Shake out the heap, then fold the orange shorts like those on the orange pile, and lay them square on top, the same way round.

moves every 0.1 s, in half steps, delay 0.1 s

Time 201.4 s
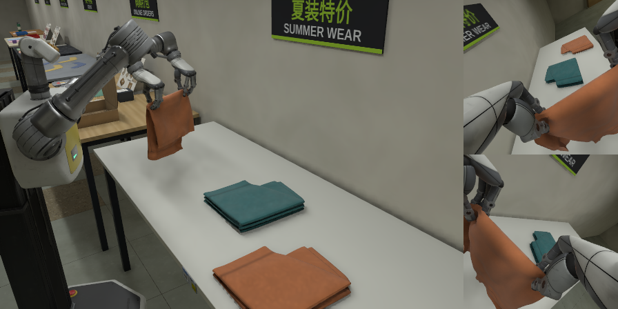C524 R421613615494600506594507466003t516532635i525552635m503551635r489549630e424542532 L447613658492600500415493552001t516463634i526445636m503445637r488449631e361583710

Rt505540482 Lt505462482 B537436446
Rt505540482 Lt505462482 B536437447
Rt505540482 Lt505462482 B535439448
Rt505540482 Lt505462482 B534441450
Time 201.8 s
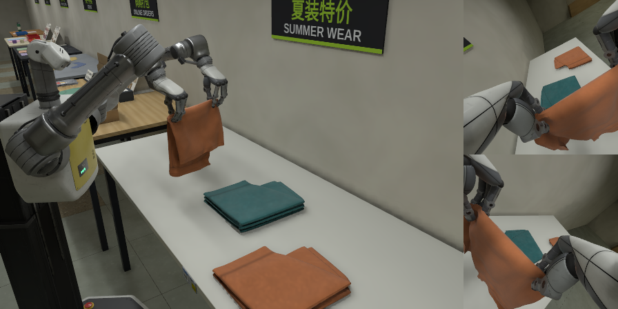C524 R444613579495600507588507453003t516532635i525552635m503551635r489549630e434542501 L476613617493600501423493563001t516463634i526445636m503445637r488449631e393583685

Rt505540482 Lt505462482 B533444452
Rt505540482 Lt505462482 B531447455
Rt505540482 Lt505462482 B529450458
Rt505540482 Lt505462482 B527454461
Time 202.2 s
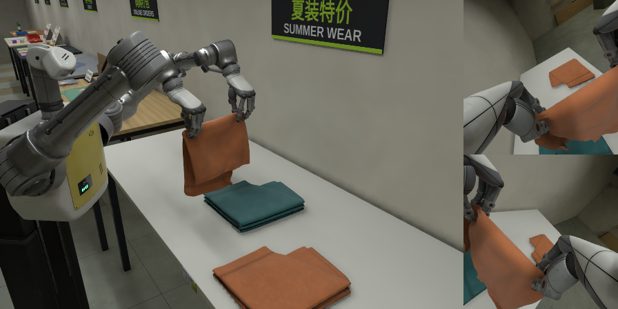C524 R464613534496600507579508440003t516532635i525552635m503551635r489549630e442542455 L501613567493600503434493574001t516463634i526445636m503445637r488449631e433583644

Rt505540482 Lt505462482 B525458464
Rt505540482 Lt505462482 B522463468
Rt505540482 Lt505462482 B519468472
Rt505540482 Lt505462482 B517473476
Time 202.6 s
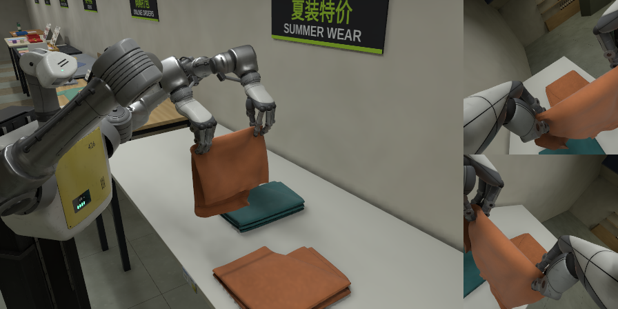C524 R472613507497600508573508433003t516532635i525552635m503551635r489549630e443542435 L512613537493600503441493580001t516463634i526445636m503445637r488449631e448583624

Rt505540482 Lt505462482 B514477481
Rt505540482 Lt505462482 B510483486
Rt505540482 Lt505462482 B507488490
Rt505540482 Lt505462482 B504494494
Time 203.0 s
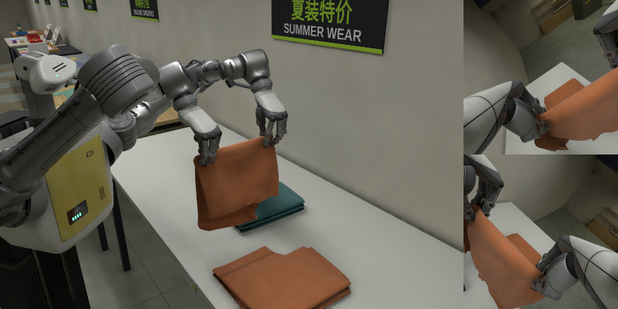C524 R476613489497600508569508428003t516532635i525552635m503551635r489549630e443542419 L517613516493600504446493584001t516463634i526445636m503445637r488449631e459583607

Rt505540482 Lt505462482
Rt505540482 Lt505462482
Rt505540482 Lt505462482
Rt505540482 Lt505462482
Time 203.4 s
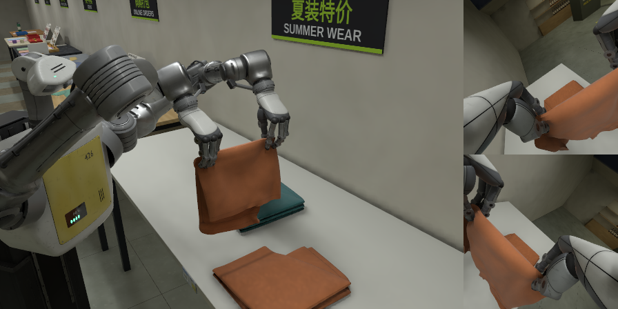C524 R476613487497600508569507428003t516532635i525552635m503551635r489549630e442543416 L518613514494600504446493584001t516463634i526445636m503445637r488449631e461583604

Rt505540482 Lt505462482
Rt505540482 Lt505462482
Rt505540482 Lt505462482
Rt505540482 Lt505462482
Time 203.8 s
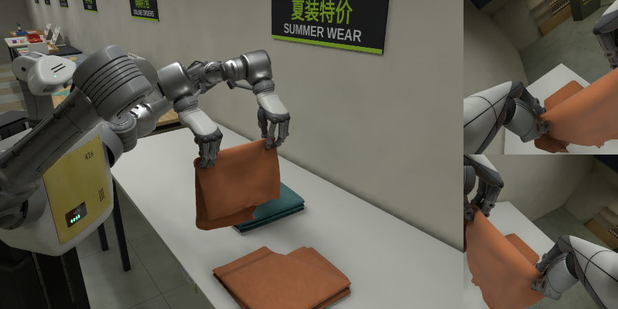C524 R476613486497600508569507428003t516532635i525552635m503551635r489549630e442543416 L518613513494600504446493584001t516463634i526445636m503445637r488449631e461583604

Rt505540482 Lt505462482
Rt505540482 Lt505462482
Rt505540482 Lt505462482
Rt505540482 Lt505462482
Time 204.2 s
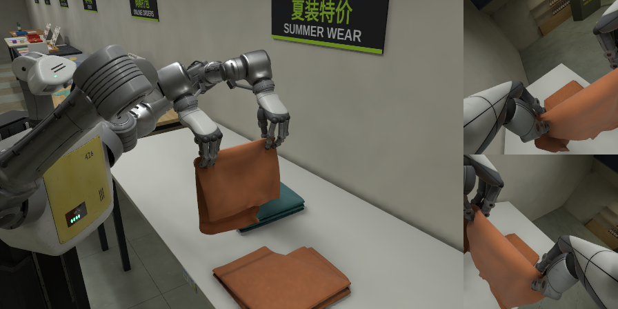C524 R476613487497600508569507428003t516532635i525552635m503551635r489549630e442543416 L518613514494600504446493584001t516463634i526445636m503445637r488449631e461583604

Rt505540482 Lt505462482
Rt505540482 Lt505462482
Rt505540482 Lt505462482
Rt505540482 Lt505462482
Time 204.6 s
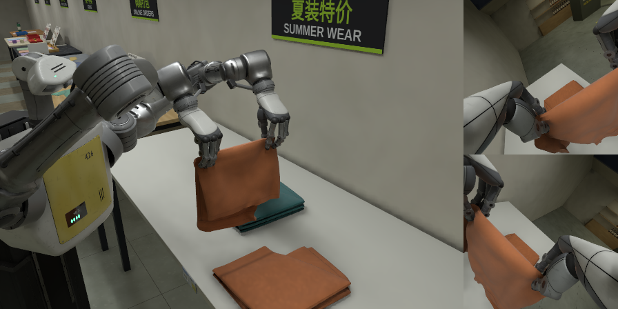C524 R476613487497600508569507428003t516532635i525552635m503551635r489549630e442543416 L518613513494600504446493584001t516463634i526445636m503445637r488449631e461583604

Rt505540482 Lt505462482
Rt505540482 Lt505462482
Rt505540482 Lt505462482
Rt505540482 Lt505462482
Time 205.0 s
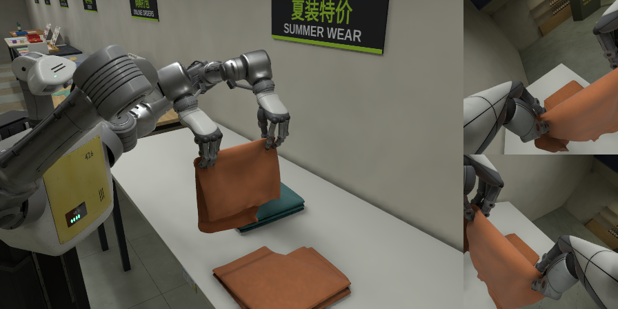C524 R476613487497600508569507428003t516532635i525552635m503551635r489549630e442543416 L518613513494600504446493584001t516463634i526445636m503445637r488449631e461583604

Rt505540482 Lt505462482
Rt505540482 Lt505462482
Rt505540482 Lt505462482
Rt505540482 Lt505462482
